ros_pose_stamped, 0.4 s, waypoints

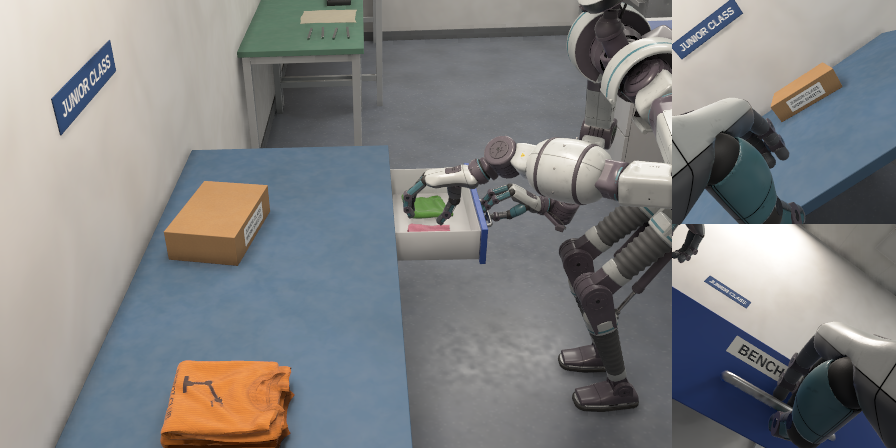R 435 -42 701, 91 1 -42, 42 0 91, 12, tips 22 36 153, 30 70 155, 6 67 155. L 671 380 940, 34 -2 -94, -94 7 -34, 59, tips 21 -18 154, 30 -98 155, 6 -98 155. Base. Camera 835 2038 1892, 4 -86 -51, -100 -2 -4
right_pose: {position: {x: 0.4348, y: -0.0425, z: 0.7013}, orientation: {x: 0.593, y: 0.597, z: 0.384, w: 0.379}}
right_gripper: {position: 0.0122}
right_thumb: {thumb_x: 0.0216, thumb_y: 0.0361, thumb_z: 0.1534}
right_index: {index_x: 0.0296, index_y: 0.0704, index_z: 0.1546}
right_middle: {middle_x: 0.0056, middle_y: 0.0669, middle_z: 0.1545}
left_pose: {position: {x: 0.6711, y: 0.3800, z: 0.9400}, orientation: {x: -0.671, y: 0.722, z: -0.125, w: 0.117}}
left_gripper: {position: 0.0589}
left_thumb: {thumb_x: 0.0211, thumb_y: -0.0184, thumb_z: 0.1535}
left_index: {index_x: 0.0298, index_y: -0.0977, index_z: 0.1548}
left_middle: {middle_x: 0.0055, middle_y: -0.0979, middle_z: 0.1546}
base: {forward: 0.0000, left: 0.0000, turn_left: 0.000}

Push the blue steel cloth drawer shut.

right_pose: {position: {x: 0.4347, y: -0.0425, z: 0.7012}, orientation: {x: 0.593, y: 0.597, z: 0.384, w: 0.379}}
right_gripper: {position: 0.0000}
right_thumb: {thumb_x: 0.0222, thumb_y: 0.0480, thumb_z: 0.1509}
right_index: {index_x: 0.0296, index_y: 0.0625, index_z: 0.1523}
right_middle: {middle_x: 0.0060, middle_y: 0.0622, middle_z: 0.1529}
left_pose: {position: {x: 0.6711, y: 0.3797, z: 0.9401}, orientation: {x: -0.671, y: 0.722, z: -0.125, w: 0.117}}
left_gripper: {position: 0.0587}
left_thumb: {thumb_x: 0.0212, thumb_y: -0.0182, thumb_z: 0.1535}
left_index: {index_x: 0.0297, index_y: -0.0978, index_z: 0.1548}
left_middle: {middle_x: 0.0056, middle_y: -0.0978, middle_z: 0.1547}
